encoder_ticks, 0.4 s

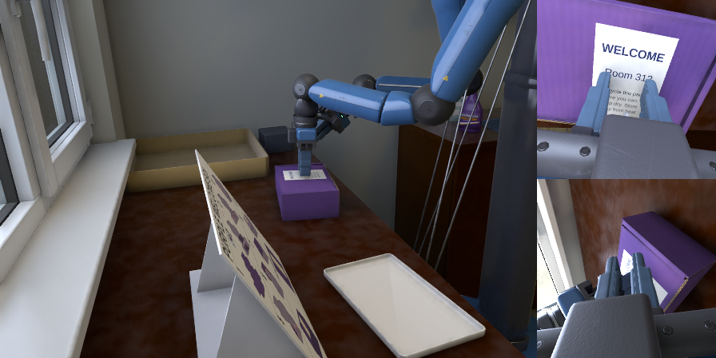R joints -5 -25 122 16 -45 62, 450 -139 149, 77 26 -59, -50 -33 -80, 14. L joints -32 17 85 -1 -99 32, 482 -27 91, 5 0 -100, 1 -100 0, 35. Torso joints 718. Base. Camera 596 1161 503, -1 -94 -34, -100 3 -5
1988,1764,3437,2225,1536,2755,14,1687,2242,3010,2032,920,2414,35,718,0,0,2048

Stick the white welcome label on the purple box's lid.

2167,1885,3410,2395,1284,2472,14,1685,2238,3004,2032,930,2416,35,718,0,0,2048
